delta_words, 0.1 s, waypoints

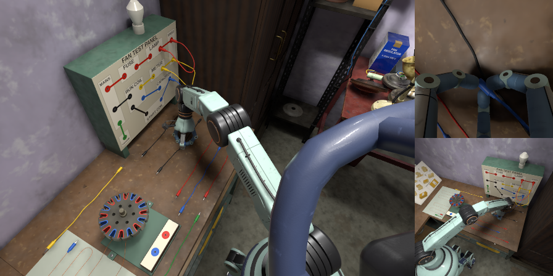R -65 849 645, -4 94 -35, 9 35 93, 12, tips 0 -16 132, 11 6 132, -11 6 132. Base. Camera 852, 4 77 63, 100 -5 0

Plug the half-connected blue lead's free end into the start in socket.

R right 0 tipaway 0 close 12t500503499i496499499m505498497 B500500500
